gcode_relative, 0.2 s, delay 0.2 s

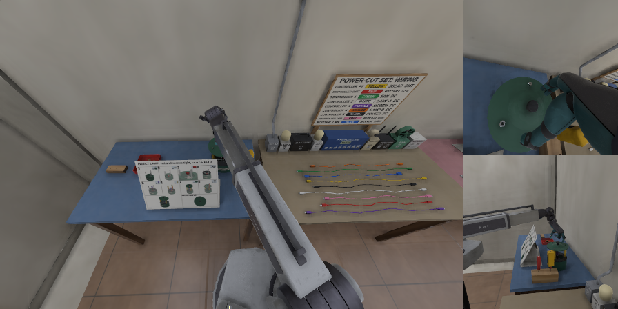R 644 423 253, -18 6 -98, 94 -28 -19, 93, tips 16 -8 122, 23 101 120, 6 99 124, -9 32 79, -18 32 70. Base. Camera 28 192 893, 62 17 -77, 27 -96 0

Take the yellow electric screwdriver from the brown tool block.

G91 G1 X-1.6 Y-10.4 Z1.6 A-0.5 B-0.4 C-2.7 S88.5
M100 (thumb) -0.4 7.6 0.2
M100 (index) -0.2 -4.5 1.8
M100 (middle) -0.1 -6.9 0.2
